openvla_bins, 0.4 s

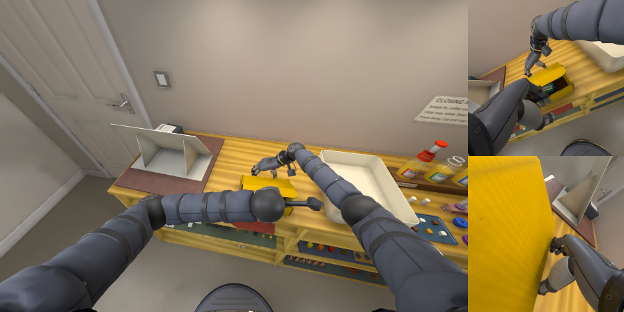R 153 111 810, 0 70 72, -98 -13 13, 83, tips 15 -2 125, 21 96 125, 4 96 125, -12 96 122, -27 97 106. L 137 186 544, 19 76 62, -12 64 -76, 21, tips 15 -29 124, 21 -64 126, 4 -65 126, -13 -65 122, -28 -67 109. Base. Head 0 46. Camera 1544, 0 -70 -72

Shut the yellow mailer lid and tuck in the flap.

128 128 128 128 128 128 221 128 128 128 128 128 128 128 128 128 128 128 128 128 128 128 129 129 138 131 127 127 54 128 128 128 128 128 128 128 128 128 128 128 128 128 128 128 128 128 128 128 128
